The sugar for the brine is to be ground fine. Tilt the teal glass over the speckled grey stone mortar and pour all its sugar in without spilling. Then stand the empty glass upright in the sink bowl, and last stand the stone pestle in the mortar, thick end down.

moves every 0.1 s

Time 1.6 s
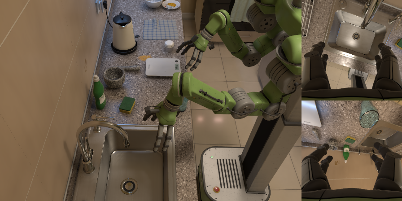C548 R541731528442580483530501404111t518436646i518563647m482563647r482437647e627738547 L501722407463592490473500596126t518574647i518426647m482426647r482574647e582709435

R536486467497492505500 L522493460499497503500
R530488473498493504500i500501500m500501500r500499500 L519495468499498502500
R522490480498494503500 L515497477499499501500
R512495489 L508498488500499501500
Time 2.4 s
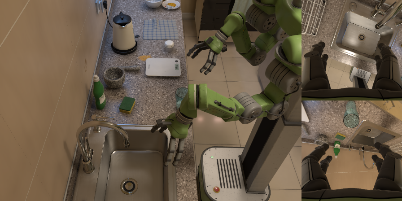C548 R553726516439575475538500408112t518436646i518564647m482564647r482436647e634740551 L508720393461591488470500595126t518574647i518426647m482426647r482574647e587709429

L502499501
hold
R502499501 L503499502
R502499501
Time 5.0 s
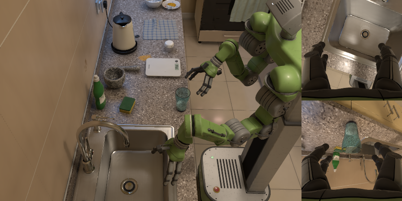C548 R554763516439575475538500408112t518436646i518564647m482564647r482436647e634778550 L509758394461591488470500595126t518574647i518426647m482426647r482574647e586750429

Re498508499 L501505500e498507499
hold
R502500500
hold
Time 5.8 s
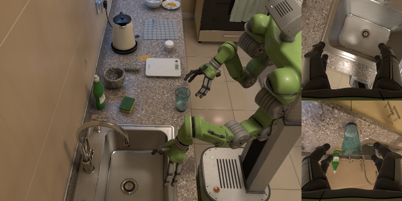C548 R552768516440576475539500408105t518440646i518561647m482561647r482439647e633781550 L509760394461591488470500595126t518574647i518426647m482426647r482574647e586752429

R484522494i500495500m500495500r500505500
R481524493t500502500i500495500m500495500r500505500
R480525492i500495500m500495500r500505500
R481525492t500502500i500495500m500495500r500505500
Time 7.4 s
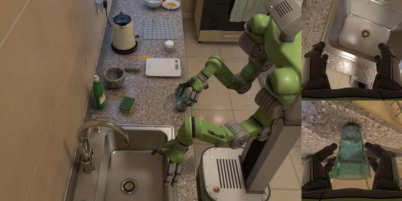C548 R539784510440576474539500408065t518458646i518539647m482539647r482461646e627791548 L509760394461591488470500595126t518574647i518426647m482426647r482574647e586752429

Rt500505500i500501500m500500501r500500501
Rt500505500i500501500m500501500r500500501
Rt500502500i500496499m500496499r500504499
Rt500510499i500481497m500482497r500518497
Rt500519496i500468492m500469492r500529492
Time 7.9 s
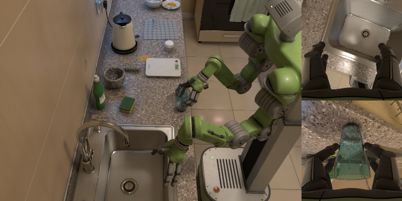C548 R539784510440576474539500408059t518462646i518537646m482536646r482462647e627791548 L509760394461591488470500595126t518574647i518426647m482426647r482574647e586752429

Rt500524494i500464489m500465489r500535489
Ri500466490m500467490
Rr500534490
hold
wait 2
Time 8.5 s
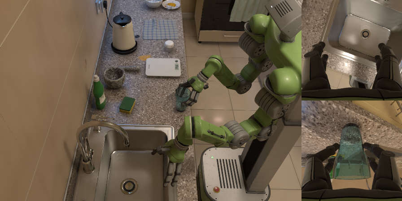C548 R539784510440576474539500408057t519463646i518536646m482535646r482463646e627791548 L509760394461591488470500595126t518574647i518426647m482426647r482574647e586752429

R501487501
R498473503
R490463510501500500500
R482461517502500500500
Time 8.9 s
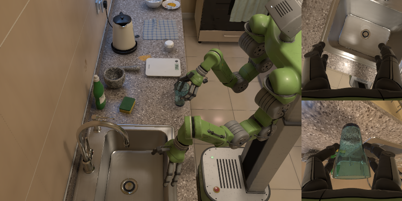C548 R536773513440576475539501408057t519463646i518536646m482535646r482463646e621786545 L509760394461591488470500595126t518574647i518426647m482426647r482574647e586752429

R472470524502500500500
R465482530503499499500
R462491532503499499500
R461495533503500499500
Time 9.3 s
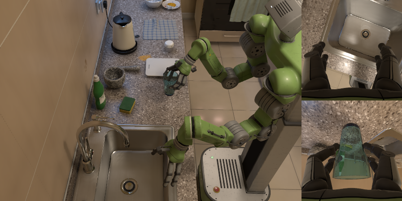C548 R520766525442578477541503409057t519463646i518536646m482535646r482463646e606777545 L509760394461591488470500595126t518574647i518426647m482426647r482574647e586752429

R461496533504500499500
R462496533505499499500
R461496533507499499500
R461496532508499498500
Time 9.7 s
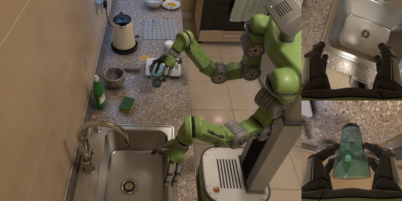C548 R502765539445582483542510410057t519463646i518536646m482535646r482463646e592771548 L509760394461591488470500595126t518574647i518426647m482426647r482574647e586752429

R461496532509499498500
R461496532511498497500
R461496532513498496500
R461495531514497496500
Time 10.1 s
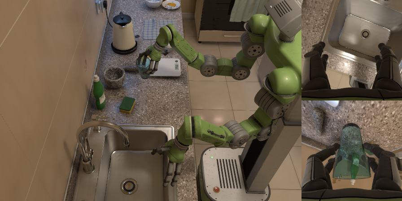C548 R485765553451587495546521414057t519463646i518536646m482535646r482463646e577760551 L509760394461591488470500595126t518574647i518426647m482426647r482574647e586752429

R461495531515497495500
R461496530516497495500
R462496529517497495500
R464496528518497495500
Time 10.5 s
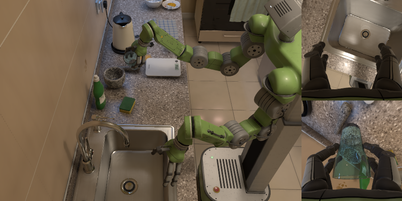C548 R468764567460591514553535423057t519463646i518536646m482535646r482463646e562746553 L508760394461591488470500595126t518574647i518426647m482426647r482574647e586752429

R464495527518497494500
R464496526517497495500
R468496523515497496500
R474497519513497496500
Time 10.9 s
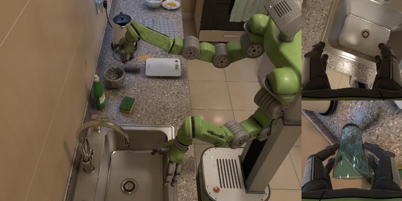C548 R453763579467589533560546435057t519463646i518536646m482535646r482463646e549731553 L508760394461591488470500595126t518574647i518426647m482426647r482574647e586752429

R485496511508498499500
hold
R501499498501499501500
R502498498
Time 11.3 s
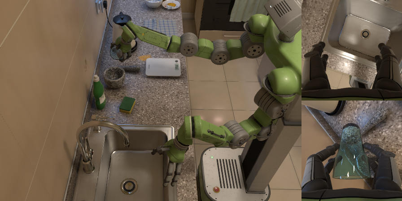C548 R450762581467587536562549438057t519463646i518536646m482535646r482463646e546725553 L509760394461591488470500595126t518574647i518426647m482426647r482574647e586752429

hold
hold
hold
hold
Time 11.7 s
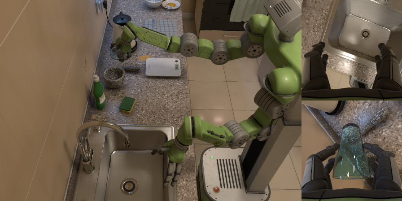C548 R450762580467587536562549438057t519463646i518536646m482535646r482463646e546725553 L508760394461591488470500595126t518574647i518426647m482426647r482574647e586752429

hold
hold
hold
hold
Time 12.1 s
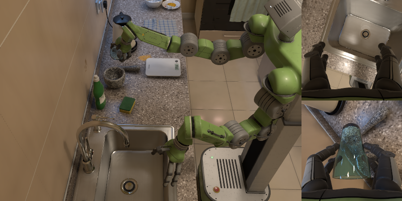C548 R450762580467587536562549438057t519463646i518536646m482535646r482463646e546725553 L509760394461591488470500595126t518574647i518426647m482426647r482574647e586752429

hold
R500500499506498499500
R497501497513495497500
R495502496516493496500
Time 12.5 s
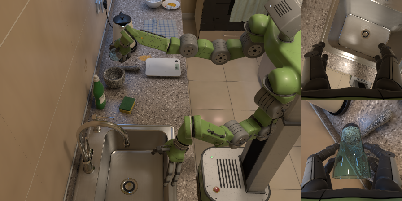C548 R449763580468583545566554448057t519463646i518536646m482535646r482463646e546725550 L509760394461591488470500595126t518574647i518426647m482426647r482574647e586752429

R495501496516492497500
R496502495517492497500e498507486
R497501495517493498500e499510486
R497500495517493498500e500510487
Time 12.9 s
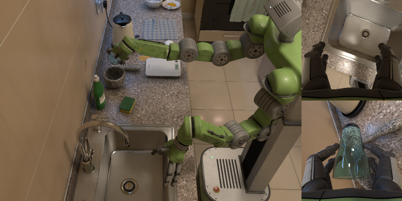C548 R446764578465572560573561470057t519463646i518536646m482535646r482463646e545728545 L508760394461591488470500595126t518574647i518426647m482426647r482574647e586752429

R497501494517492498500e500511487
R497500494517492499500e501514488 Le498499500
R497500494517493500500
R498500495516493500500
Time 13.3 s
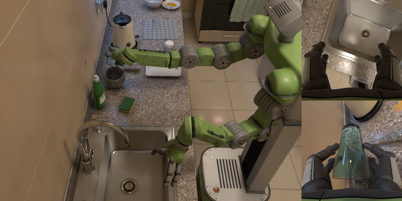C548 R443765576459556572576564494057t519463646i518536646m482535646r482463646e546734539 L509760394461591488470500595126t518574647i518426647m482426647r482574647e586752429

R499500495514493500500
R500499496513494500500i501466489m501468491r501533491
R500499496512495501500
R500498496511495501500
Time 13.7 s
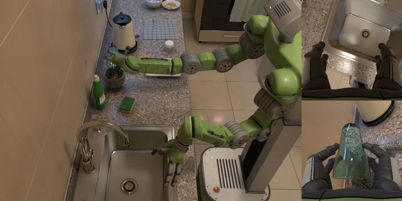C548 R442764574452543577576564511057t519463646i518536646m482535646r482463646e549742537 L509760394461591488470500595126t518574647i518426647m482426647r482574647e586752429

R500498496511495501500
R500497496511496501500
R501497496510496502500
R501496495510495502500t500525494i500464489m500465489r500536489
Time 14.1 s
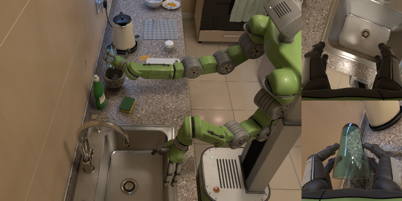C548 R441763572446528579573562528057t519463646i518536646m482535646r482463646e551748535 L508760394461591488470500595126t518574647i518426647m482426647r482574647e586752429

R502497495510495502500
R502496495510496502500
R501497496510496502500
R501497496510495502500
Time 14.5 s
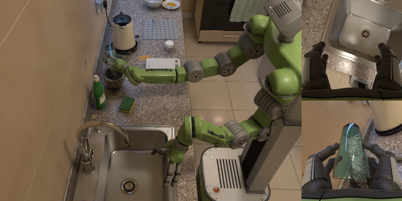C548 R440762570440515578569558542057t519463646i518536646m482535646r482464646e554754534 L509760394461591488470500595126t518574647i518426647m482426647r482574647e586752429

R502498495510495503500
R502497495510496503500
R502497495510496503500
R502498495509496503500
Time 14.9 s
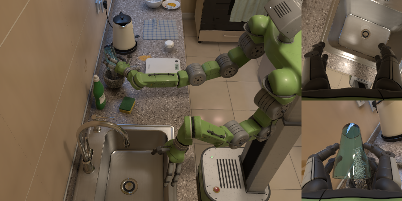C548 R440761567434501575564554555057t519463646i518536646m482535646r482464646e557761534 L509760394461591488470500595126t518574647i518426647m482426647r482574647e586752429

R502498496508496502500
R502498498505497501500
hold
hold
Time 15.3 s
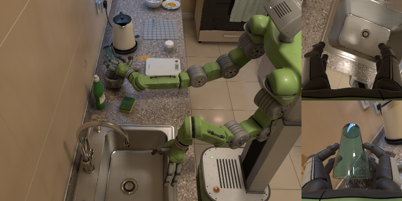C548 R440761566432496573561551560057t519463646i518536646m482535646r482464646e559764534 L509760394461591488470500595126t518574647i518426647m482426647r482574647e586752429

hold
hold
hold
hold
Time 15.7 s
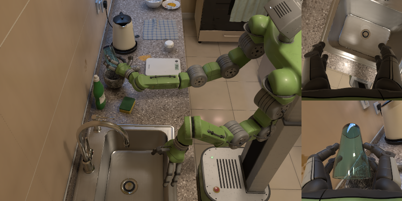C548 R440761566432496573561551560057t519463646i518536646m482535646r482464646e559764534 L509760394461591488470500595126t518574647i518426647m482426647r482574647e586752429

R502498502
hold
hold
hold
R506494493496500502500
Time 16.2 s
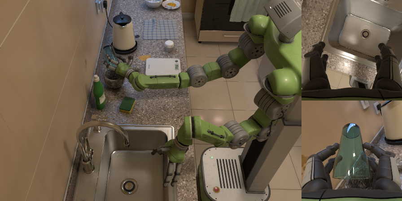C548 R440761566432496573561552560057t519463646i518536646m482535646r482464646e559764535 L509760394461591488470500595126t518574647i518426647m482426647r482574647e586752429

R511490485491499504500
R516485478487498506500
R518483475485497506500
R519481472484497507500
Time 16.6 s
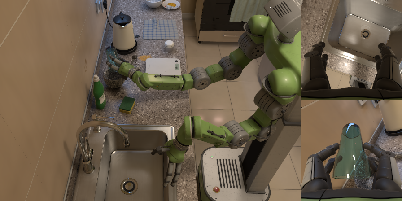C548 R446756557430504571555566551057t519463646i518536646m482535646r482464646e564766531 L509760394461591488470500595126t518574647i518426647m482426647r482574647e586752429

R519482473483498507500
R519483473483498507500
R518485472483498507500
R517487472482498506500
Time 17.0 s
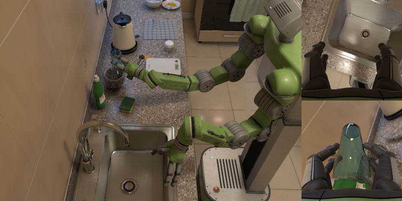C548 R453750544426515566546582534057t519463646i518536646m482535646r482464646e569766527 L509760394461591488470500595126t518574647i518426647m482426647r482574647e586752429

R516488472482499506500
R515490471483499506500
R515493471483499505500
R514495471482499504500
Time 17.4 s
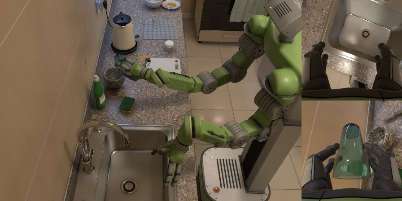C548 R460746531423525559539591511057t519463646i518536646m482535646r482464646e571765522 L509760394461591488470500595126t518574647i518426647m482426647r482574647e586752429

R513497470482499504500
R512498470482500504500
R511500470482500504500
R510502469482500503500
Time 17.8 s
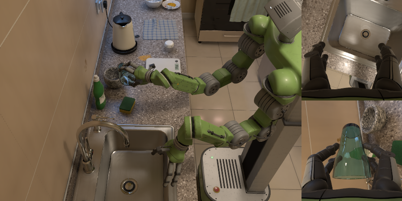C548 R464746517421536550533593486057t519463646i518536646m482535646r482464646e573763518 L509760394461591488470500595126t518574647i518426647m482426647r482574647e586752429

R510503469482501502500
R509504469482501502500
R509507469481501502500
R508508469481501501500
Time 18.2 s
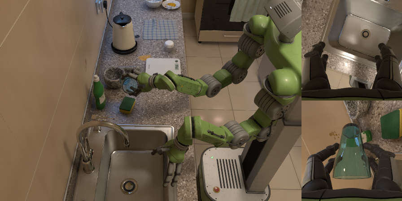C548 R468749505421545541531588463057t519463646i518536646m482535646r482464646e573761513 L509760394461591488470500595126t518574647i518426647m482426647r482574647e586752429

R507510468482502500500
R506511468482502500500
R506512467482502500500
R506515467482502499500
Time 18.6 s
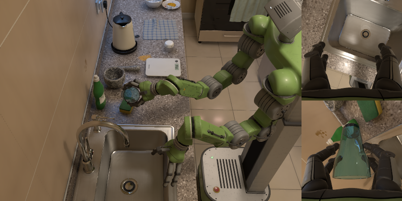C548 R470755488422556528529572437057t519463646i518536646m482535646r482464646e573760509 L509760394461591488470500595126t518574647i518426647m482426647r482574647e586752429

R505517467482502499500
R503520466481503498500
R501522466481503497500
R500525465482503497500
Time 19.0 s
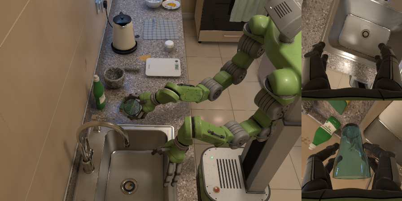C548 R471765472425564515527551418057t519463646i518536646m482535646r482464646e573759505 L509760394461591488470500595126t518574647i518426647m482426647r482574647e586752429

R500527465482503497500
R499530465482503496500
R498532465483503495500
R497534465483504495500
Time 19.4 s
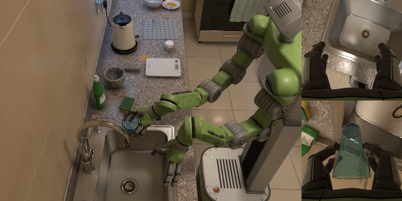C548 R471776458429570503525529408057t519463646i518536646m482535646r482464646e571759501 L509760393461591488470500595126t518574647i518426647m482426647r482574647e586752429

R497534466483504495500
R497535470485503495500
R498535476487502496500
R499529486492501499500
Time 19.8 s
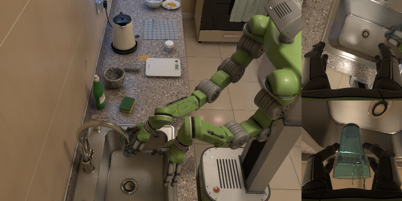C548 R469794442435576490520504402057t519463646i518536646m482535646r482464646e569755498 L508760393461591488470500595126t518574647i518426647m482426647r482574647e586752429

R501522495496500500500
R501510500
hold
hold
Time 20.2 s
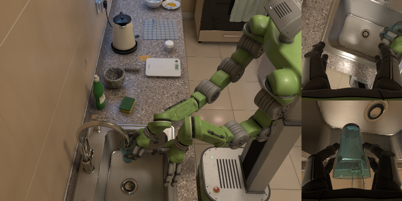C548 R468801440436575487520500402057t519463646i518536646m482535646r482464646e569756498 L509760394461591488470500595126t518574647i518426647m482426647r482574647e586752429

R502498502
hold
Re499496500 Le498500500
R502502501 L502503501
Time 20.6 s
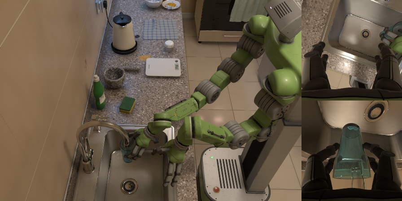C548 R468801440436575487520500402057t519463646i518536646m482535646r482464646e569756498 L509760393461591488470500595126t518574647i518426647m482426647r482574647e586752429

R502509501e499507499 L502510501e499511500
R502518501e499518500 L501519501e498519499
R501523501e499522500 L501524501e498524499
R501526501e499521500 L501527501e499527500
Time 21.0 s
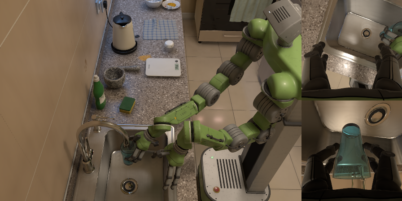C548 R469808440435575487520500402057t519463646i518536646m482535646r482464646e569763498 L509768393461591488470500595126t518574647i518426647m482426647r482574647e586759429

R502524502e499521500 L501525502e499525500
R502520502e499521500 L502521502e498522500
R502518501e499520500 L502519501e498521499
R502520501e499519499 L502520501e498522499
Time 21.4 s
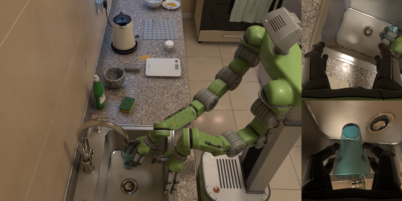C548 R469819440436575487520500402057t519463646i518536646m482535646r482464646e569773498 L509779394461591488470500595126t518574647i518426647m482426647r482574647e587770429

R501519501e499519500 L501519501e498521499
R501514501e499519500 L501515501e497517499
R502506502e498512500 L501507501e497509499
Le498502499
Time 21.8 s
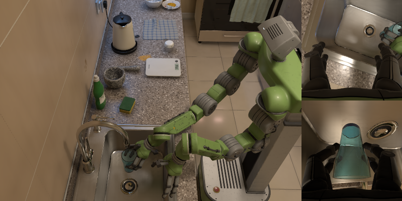C548 R469826440436575487520500402057t519463646i518536646m482535646r482464646e569781498 L508785393461591488470500595126t518574647i518426647m482426647r482574647e586777429

hold
hold
hold
hold
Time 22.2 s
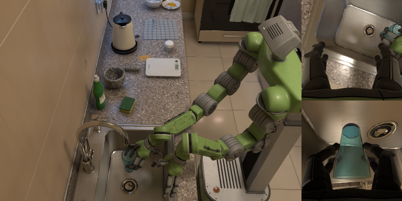C548 R469826441436575487520500402057t519463646i518536646m482535646r482464646e569781498 L509785394461591488470500595126t518574647i518426647m482426647r482574647e586777429

R501500501
R501501501
R502502501
R502503501
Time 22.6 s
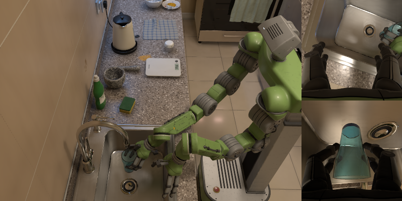C548 R468827440435575487520500402057t519463646i518536646m482535646r482464646e569781498 L509785394461591488470500595126t518574647i518426647m482426647r482574647e586777429

R502505501
R502498501 L501499501
R502498502
hold
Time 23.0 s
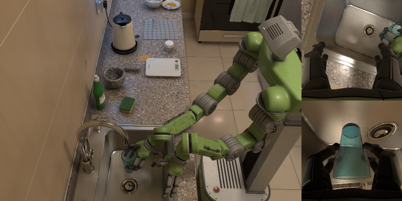C548 R469827440436575487520500402057t519463646i518536646m482535646r482464646e568780498 L509785394461591488470500595126t518574647i518426647m482426647r482574647e586777429

hold
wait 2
Rt499521495i500469491m500469491r500531491
Rt500509499i500486498m500487498r500513498
Rt500499500i500500501m500500501r500500501
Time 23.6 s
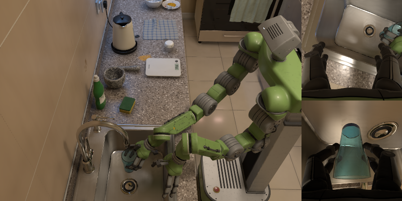C548 R468827440436575487520500402058t519462646i518537646m482536646r482463646e568780498 L509785394461591488470500595126t518574647i518426647m482426647r482574647e586777429

Ri500501500m500501500r500499500
Rt500499500i500501500m500501500r500499500
Rt500499500i500502500m500501500r500499500
Rt500496500i500504500m500504500r500496500
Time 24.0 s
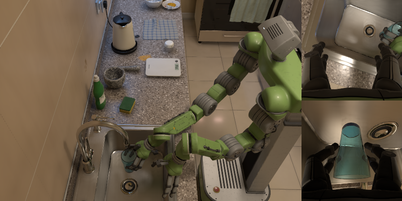C548 R468827440436575487520500402062t519460646i518539647m482538647r482461647e568780498 L509785394461591488470500595126t518574647i518426647m482426647r482574647e586777429

Rt500489500i500511500m500511500r500490500
Rt499485500i500514499m500516499r500485499
Rt499485500i500516500m500516500r500484500
Rr500490500
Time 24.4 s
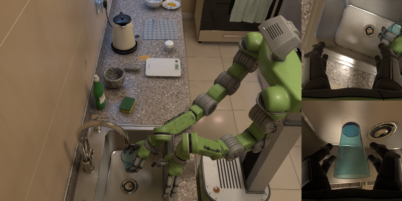C548 R469826440435575487520500402096t518443647i518555647m482555647r482444647e569781498 L509785394461591488470500595126t518574647i518426647m482426647r482574647e586777429

Rt500496500m500505500
hold
hold
hold
hold
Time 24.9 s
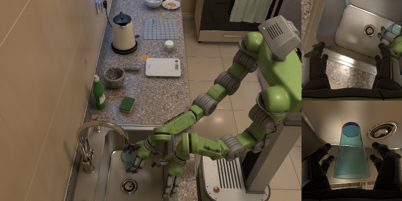C548 R469826440436575487520500402101t518441647i518559647m482558647r482442647e569781498 L509785394461591488470500595126t518574647i518426647m482426647r482574647e586777429

R505486502t500503500i500499500m500499500r500501500
R509471503t500509500i500494500m500493500r500507500
R512457503t500512500i500489500m500489500r500511500
R513449504i500489500m500488500r500511500
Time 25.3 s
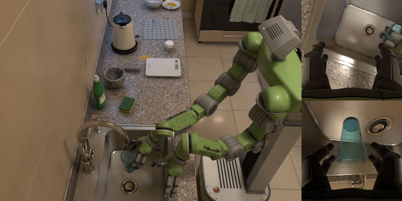C548 R471819441435575487520500402092t518448647i518555647m482554647r482446647e570782499 L508785394461591488470500595126t518574647i518426647m482426647r482574647e586777429

R510445503t500505500i500489500m500488500r500511500
R507445504t500503500i500489500m500488500r500512500
R506446511500500499500t500504500i500490500m500495500r500505500
R506452521501501497500t500506500i500495500m500495500r500505500
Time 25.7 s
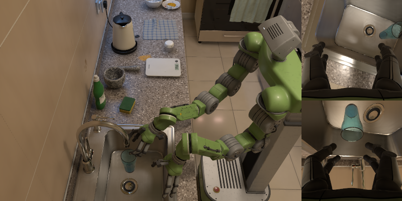C548 R475793443436575487520500402068t518456647i518540647m482539647r482461647e569776498 L509785394461591488470500595126t518574647i518426647m482426647r482574647e586777429

R506463535501502496500t500508500i500497500
R506475547500503495500t500503500i500490499m500489499r500512499
R506485553500503495500t500501500i500499500m500499500r500501500
R505488555501503495500t500502500i500501500
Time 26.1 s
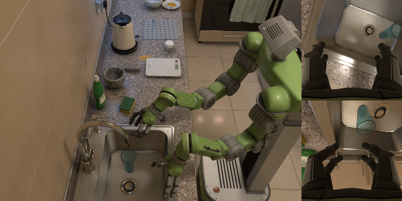C548 R477782458439579488517499402056t518462647i518533647m482533646r482467646e567775505 L509785394461591488470499595126t518574647i518426647m482426647r482574647e586777429

R505490556501503494500t500502500r500496500
R506490556501504494500
R506490556501504494500
R506490555501504494500
